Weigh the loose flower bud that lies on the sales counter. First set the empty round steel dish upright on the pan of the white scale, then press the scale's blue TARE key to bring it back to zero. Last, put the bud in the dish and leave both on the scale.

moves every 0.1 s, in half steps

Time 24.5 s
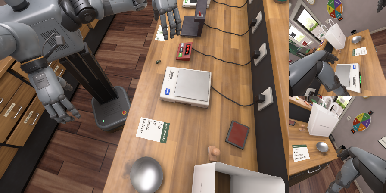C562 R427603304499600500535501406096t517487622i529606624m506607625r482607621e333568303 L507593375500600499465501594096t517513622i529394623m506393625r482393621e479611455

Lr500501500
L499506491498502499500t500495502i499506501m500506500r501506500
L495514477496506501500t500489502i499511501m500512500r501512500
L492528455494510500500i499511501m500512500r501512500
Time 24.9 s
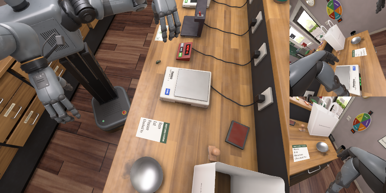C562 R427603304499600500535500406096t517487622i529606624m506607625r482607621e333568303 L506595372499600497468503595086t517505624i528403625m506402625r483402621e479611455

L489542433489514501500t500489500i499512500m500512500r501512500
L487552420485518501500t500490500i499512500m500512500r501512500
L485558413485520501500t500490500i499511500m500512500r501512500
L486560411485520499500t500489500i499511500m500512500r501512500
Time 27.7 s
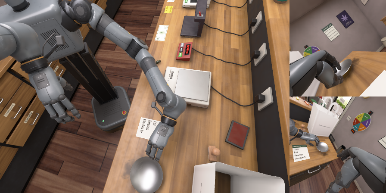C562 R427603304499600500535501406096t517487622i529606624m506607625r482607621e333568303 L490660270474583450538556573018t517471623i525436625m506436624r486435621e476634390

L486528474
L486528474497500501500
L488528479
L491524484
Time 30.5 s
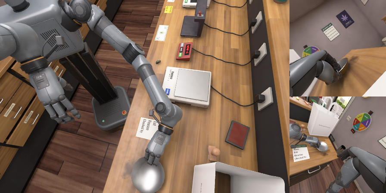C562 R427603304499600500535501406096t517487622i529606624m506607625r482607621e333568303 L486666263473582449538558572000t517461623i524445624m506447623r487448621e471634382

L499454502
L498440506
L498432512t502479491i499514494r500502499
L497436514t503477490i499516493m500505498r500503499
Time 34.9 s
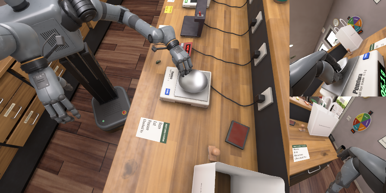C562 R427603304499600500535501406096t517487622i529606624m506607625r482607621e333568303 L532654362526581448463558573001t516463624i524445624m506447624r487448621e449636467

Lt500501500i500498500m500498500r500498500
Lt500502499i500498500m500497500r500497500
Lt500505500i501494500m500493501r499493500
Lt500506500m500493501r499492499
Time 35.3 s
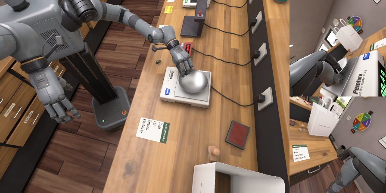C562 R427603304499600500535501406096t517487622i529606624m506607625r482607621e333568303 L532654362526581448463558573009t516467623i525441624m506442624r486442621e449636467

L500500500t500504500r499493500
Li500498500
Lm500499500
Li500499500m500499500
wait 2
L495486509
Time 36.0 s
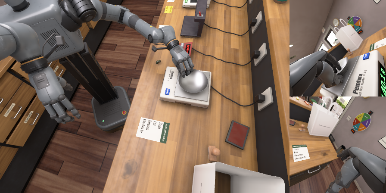C562 R427603304499600500535501406096t517487622i529606624m506607625r482607621e333568303 L532654362526581448463558573015t516469623i525438624m506438625r486437621e449636467

L490472516502498501500
L481466513506498502500
L470468502512496502500
L461480478522494503500
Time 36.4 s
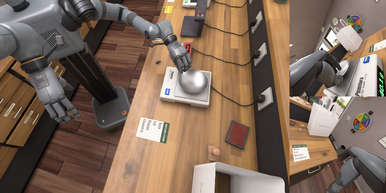C562 R427603304499600500535501406096t517487622i529606624m506607625r482607621e333568303 L528648364526584452462554575015t516469623i525438624m506437625r486437621e447635469

L458492456530492506500
L457500445534490505500
L455500445534490505500
L455500445534490505500
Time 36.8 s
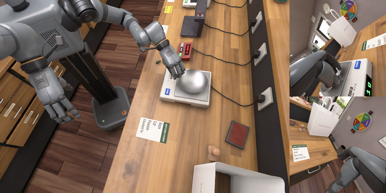C562 R427603304499600500535501406096t517487622i529606624m506607625r482607621e333568303 L519648355525594476454534582015t516469623i525438624m506437625r486437621e454639461

L457502447533490507500
L461510453533490507500e574476445
L469518462532492505500
L484526478528492505500
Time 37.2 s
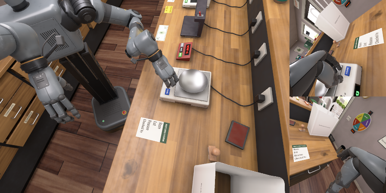C562 R427603304499600500535500406096t517487622i529606624m506607625r482607621e333568303 L510650346521598501447510584015t516469623i525437624m506437625r486437621e469635449

L494530492521494505500
L498530499512498502500
L499526502504500501500
L499522502502500501500
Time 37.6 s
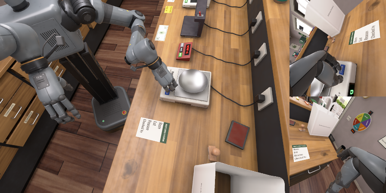C562 R427603304499600500535501406096t517487622i529606624m506607625r482607621e333568303 L509656345519597512445500583015t516469623i525437624m506437625r486437621e472634445

L500520500
L498514499
hold
Li500499501
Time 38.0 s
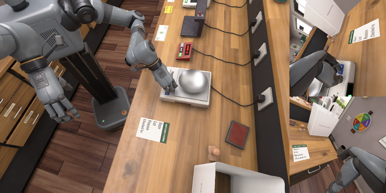C562 R427603304499600500535500406096t517487622i529606624m506607625r482607621e333568303 L509658345520597512444501583015t516469623i525439624m506437625r486437621e472634445

hold
L499508502t501503500i500494501m500496500r500496500
L499494502501506504500t501509500i501487501m500491500r499491500
L499476508500512506500t500513500i502481500m500487500r499490500
L498466531499520508500i502481500r499490500
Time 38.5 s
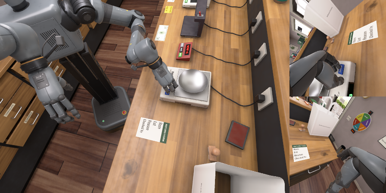C562 R427604304499600500535501406096t517487622i529606624m506607625r482607621e333568303 L509656345518598511448500585032t517477623i526427625m506429625r485430621e472633446

L494466561499528510500i501493499m500494500
L491478590499532510500i500501500
L489490608496534511500i500505500
L489498614498534512500
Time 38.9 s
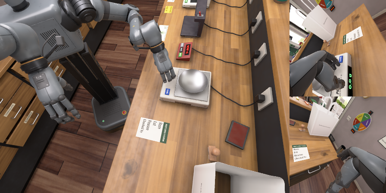C562 R427603304499600500535501406096t517487622i529606624m506607625r482607621e333568303 L507651362513599506469498595044t516483623i526422625m506423625r485423621e462631461

L489500613498534512500
L490506611498534512500
L488512610500534513500e439498538
L488522604500534513500
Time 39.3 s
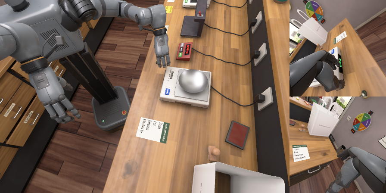C562 R427603304499600500535501406096t517487622i529606624m506607625r482607621e333568303 L505652386507600502495499600043t516483623i526423625m506423625r485423621e447630473

L492532592498532512500
L494532568499524510500
L497526541500514506500
L497514520
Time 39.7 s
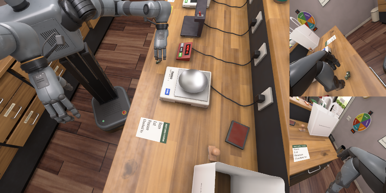C562 R427603304499600500535501406096t517487622i529606624m506607625r482607621e333568303 L503658401501600499513501599043t516483623i526423625m506423625r485423621e440630476

hold
L500500500502500501500
hold
L498504499
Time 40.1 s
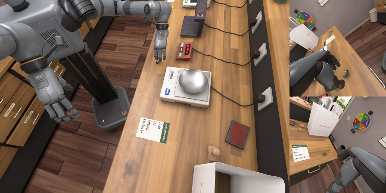C562 R427603304499600500535501406096t517487622i529606624m506607625r482607621e333568303 L503659402500600500514500599043t516483623i526423625m506423625r485423621e440630477

L493516496
L487530489
L487538489
L490540492
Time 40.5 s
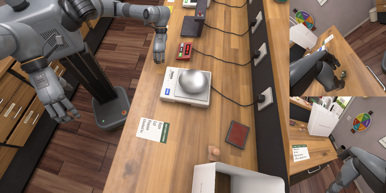C562 R427603304499600500535501406096t517487622i529606624m506607625r482607621e333568303 L501664400500600500514500599043t516483623i526423625m506423625r485423621e438631476

L494538498
L496532499
L498518499500502500500
hold
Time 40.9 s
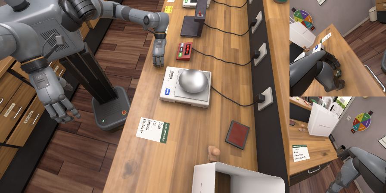C562 R427603304499600500535501406096t517487622i529606624m506607625r482607621e333568303 L500671400500600500514500599043t516483623i526423625m506423625r485423621e436633476

hold
Lt500498500i500502500m500503500r500503500
Lt500496500i500505500m500505500r500505500
Lt500496500m500505500r500505500
Lt500496500i500505500m500505500r500505500
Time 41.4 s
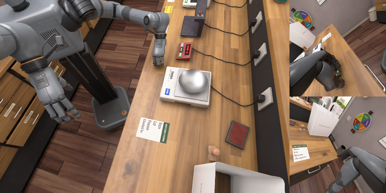C562 R427603304499600500535501406096t517487622i529606624m506607625r482607621e333568303 L500671400500600500514500599036t516480623i526427625m506428625r485428621e436633476

Lt500497500i500504500m500505500r500505500
Lt500497500i500504500m500505500r500506500
Lt500496500i500504500m500505500r500506500
Li500504500m500505500r501506500
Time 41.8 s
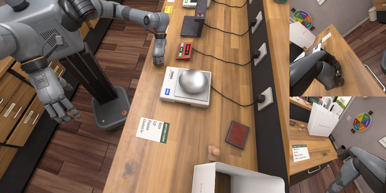C562 R427603304499600500535501406096t517487622i529606624m506607625r482607621e333568303 L500671400500600500514500599027t516476623i525432625m506434625r486434621e436633476

Lt500496500i500504500m500505500r501506500
Lt500496500i500504500m500505500r501506500
Lt500496500i500504500m500505500r501506500
Lt500501500i500499500m500505500r501506500
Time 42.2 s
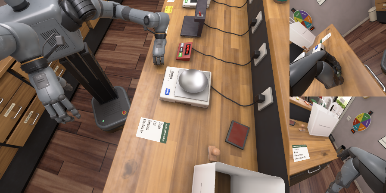C562 R427603304499600500535501406096t517487622i529606624m506607625r482607621e333568303 L500671400500600500514500599019t516473624i525436625m506439625r486442621e436633476

Lt501499500i500501500m500501500r500502500
Lt501496499i500502499m500500499
Lt500495499
Lt500495499m500501499
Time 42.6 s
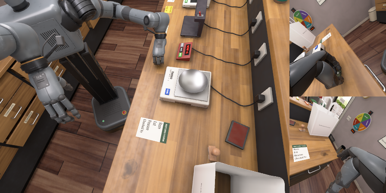C562 R427603304499600500535501406096t517487622i529606624m506607625r482607621e333568303 L500671400500600500514500599018t517473623i525436624m506440625r487444621e436633476

Li500502500r500501500
hold
Lt500497500
L500498500
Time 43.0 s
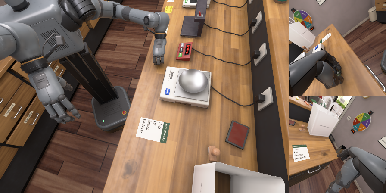C562 R427603304499600500535501406096t517487622i529606624m506607625r482607621e333568303 L500671400500600500514500599017t516472623i525437625m506440625r487445621e436633476

L500482500
L503462499
L506440494
L508428488
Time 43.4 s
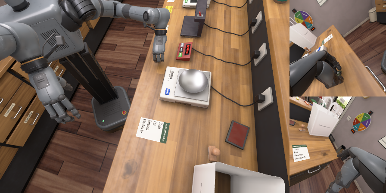C562 R427603304499600500535501406096t517487622i529606624m506607625r482607621e333568303 L501663399500600500514500599017t516471624i525437625m506440625r487445621e439631476

L509438486t501496499i500503499m500503499
L510458489
L506478494
hold
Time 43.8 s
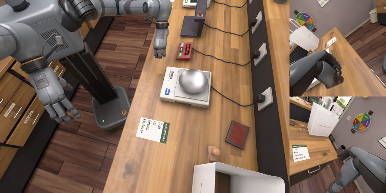C562 R427603304499600500535501406096t517487622i529606624m506607625r482607621e333568303 L502653397500600500514500599015t517471624i525438624m506441624r487445621e444629475

hold
L511494487500496500500
L522486472500492500500
L540478450500488500500t500497499i500502500m500501500
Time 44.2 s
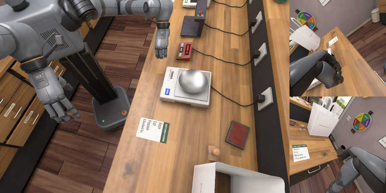C562 R427603304499600500535500406096t517487622i529606624m506607625r482607621e333568303 L505652395500600500512500599015t517471623i525438624m506441624r487445621e447629474

L552472433500484500500
L562470422501482498500
L565472419499482497500
L567474415499480497500
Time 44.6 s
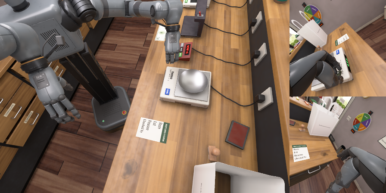C562 R427603304499600500535500406096t517487622i529606624m506607625r482607621e333568303 L517646379500600500499500600015t516471623i525438625m506441625r487445621e463626464

L566480417501478498500e569470445
L569488415499478497500e563468443
L569498415499478497500e557470439
L566508417499478497500
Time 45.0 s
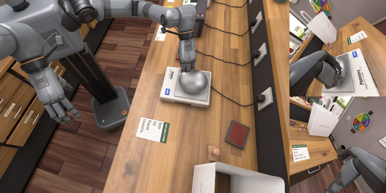C562 R427603304499600500535500406096t517487622i529606624m506607625r482607621e333568303 L532643360499600501483499599015t516471623i525438625m506441625r487445621e478619452

L562520424499480497500
L539538452499488497500
L515552482
L501548498
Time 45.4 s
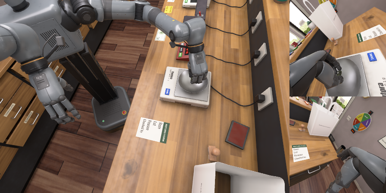C562 R427604303499600500535501406096t517487622i529606624m506607625r482607621e333568303 L541650349500600501474499597015t516471623i525438625m506441625r487445621e483618442

L497534501
L497518501
hold
hold
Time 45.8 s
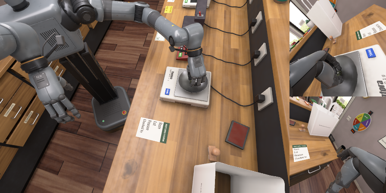C562 R427603304499600500535501406096t517487622i529606624m506607625r482607621e333568303 L541655349500600500474500597015t516471623i525438625m506441625r487445621e482620443

L500500500
Lt500498500
Lt500499500i500501500m500501500
Lt500501500i500499500m500499500r500499500
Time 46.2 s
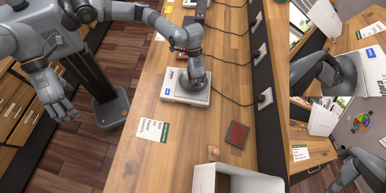C562 R427603304499600500535501406096t517487622i529606624m506607625r482607621e333568303 L541655349500600500474500597015t516471623i525438625m506441625r487445621e482620443

Lt500501500i500498500m500498500r500498500
Lt500502500i500497500m500497500r500497500
Lt500503500i500497500m500497500r500497500
Lt500505500i500495500m500494500r499494500
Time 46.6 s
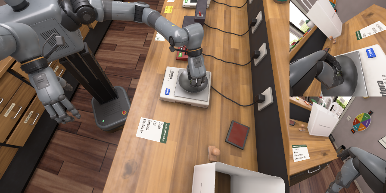C562 R427603304499600500535501406096t517487622i529606624m506607625r482607621e333568303 L541655349500600500474500597020t516473623i525435625m506438625r486442621e482620442

Lt500503500m500493500r499492500
Lt501500500r499491500
Lr499493500
hold
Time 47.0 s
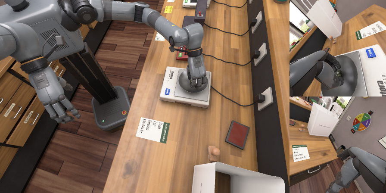C562 R427603304499600500535501406096t517487622i529606624m506607625r482607621e333568303 L541655349500600500474500597028t517475623i526431625m506431625r486433621e482620442

hold
L500484500t500505500i500495500m500495500r500495500
L498464499t500511500i501490500m500490500r499490500
L492440506t500516500i501485500m500485500r499485500
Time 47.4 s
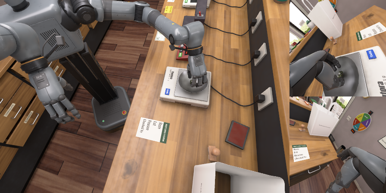C562 R427603304499600500535501406096t517487622i529606624m506607625r482607621e333568303 L541651349500600500474500597036t517479623i526426625m506426625r485426621e482619442

L482426517t500518500i502483500m500484500r499484500
L463432536t500517500i502484500m500483500r499485500
L444450555r499489499
L431466567499500502500
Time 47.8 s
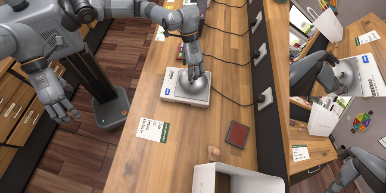C562 R427604304499600500535501406096t517487622i529606624m506607625r482607621e333568303 L533638357501600500474500597076t517500624i528407625m506407625r483408621e479618450

L428474571r500497500
L425478572
L426480570
L431480566
